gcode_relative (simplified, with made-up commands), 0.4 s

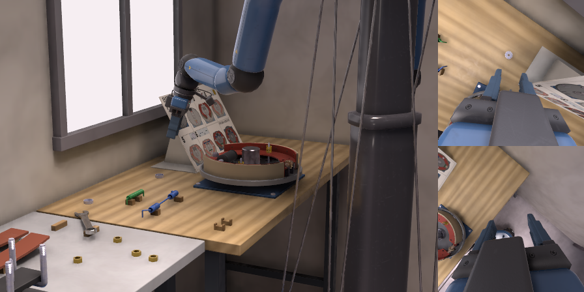R 427 -370 1093, 42 0 -91, 0 -100 0, 69. L 551 309 927, 14 23 -96, 85 -52 0, 41. Base. Camera -1552 1109 1412, 89 -40 -23, -42 -91 0

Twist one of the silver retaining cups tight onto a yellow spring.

T2 G91 G1 X13.6 Y38.5 Z-51.5 A3.9 B-2.2 C-14.2 S41.0
